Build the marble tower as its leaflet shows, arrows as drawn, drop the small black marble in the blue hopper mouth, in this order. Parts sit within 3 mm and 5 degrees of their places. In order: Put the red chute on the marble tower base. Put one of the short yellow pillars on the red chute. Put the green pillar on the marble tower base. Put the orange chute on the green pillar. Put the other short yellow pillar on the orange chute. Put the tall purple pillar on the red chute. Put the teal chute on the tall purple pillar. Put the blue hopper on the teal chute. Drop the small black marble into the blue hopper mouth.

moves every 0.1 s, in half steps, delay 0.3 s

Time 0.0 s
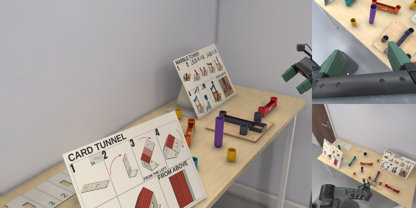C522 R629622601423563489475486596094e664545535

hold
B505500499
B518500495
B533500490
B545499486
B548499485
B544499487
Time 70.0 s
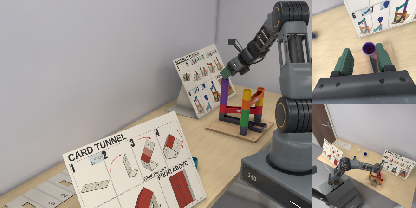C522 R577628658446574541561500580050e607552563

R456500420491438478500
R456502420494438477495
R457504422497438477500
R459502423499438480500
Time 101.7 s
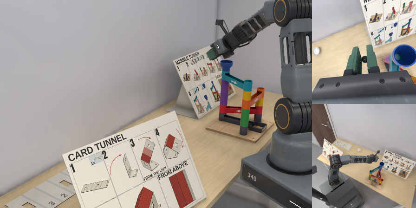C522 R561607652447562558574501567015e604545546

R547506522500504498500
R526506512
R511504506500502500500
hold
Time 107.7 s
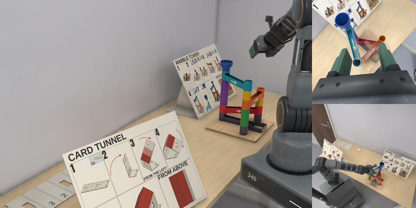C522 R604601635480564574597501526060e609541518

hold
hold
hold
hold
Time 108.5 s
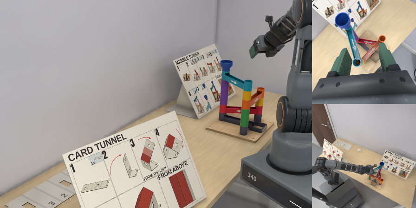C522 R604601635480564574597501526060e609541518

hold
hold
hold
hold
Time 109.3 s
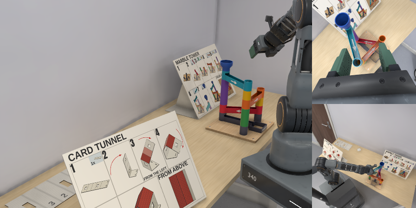C522 R604601635480564574597501526060e609541518

hold
hold
hold
hold
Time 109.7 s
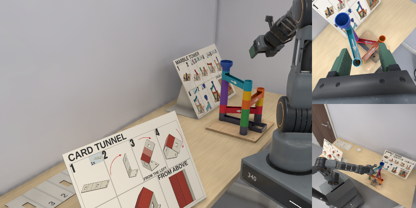C522 R604601635480564574597501526060e609541518

hold
hold
hold
hold
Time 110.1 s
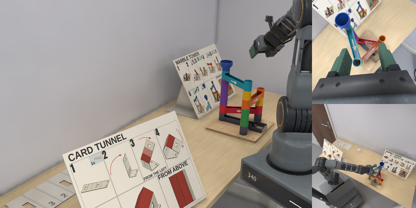C522 R604601635480564574597501526060e609541518

hold
hold
hold
hold
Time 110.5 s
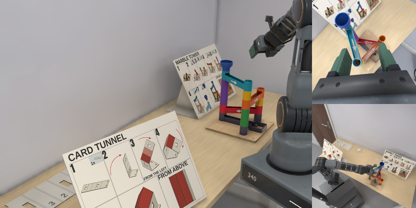C522 R604601635480564574597501526060e609541518

hold
hold
hold
hold
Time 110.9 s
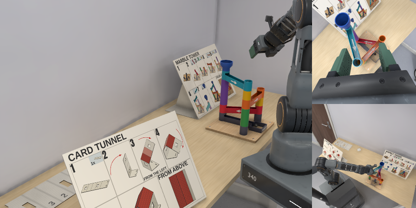C522 R604601635480564574597501526060e609541518

hold
hold
hold
hold
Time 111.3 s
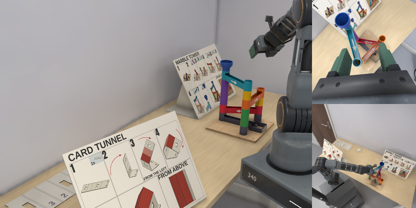C522 R604601635480564574597501526060e609541518

done
